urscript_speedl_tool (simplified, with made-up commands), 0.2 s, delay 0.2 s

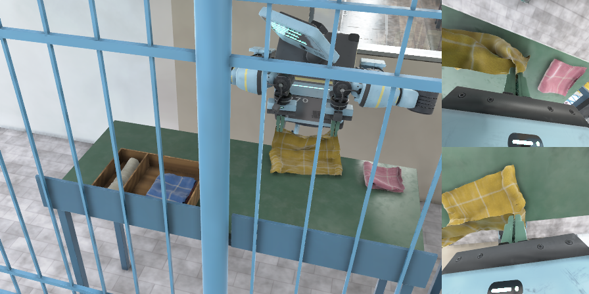R 240 1021 1585, -1 100 -5, -99 0 17, 2. L 453 1022 1552, -1 100 -4, 98 1 -17, 3. Base. Camera 1170, 0 58 82, 100 0 0

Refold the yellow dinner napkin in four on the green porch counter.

right: speedl(in_tool([0.036, 0.009, 0.102, -0.01, -0.08, -0.11]), a=5)
right: rq_move(255)
left: speedl(in_tool([0.000, -0.002, 0.101, -0.01, 0.07, -0.11]), a=5)
left: rq_move(244)
set_base([0.000, 0.000, 0.00])
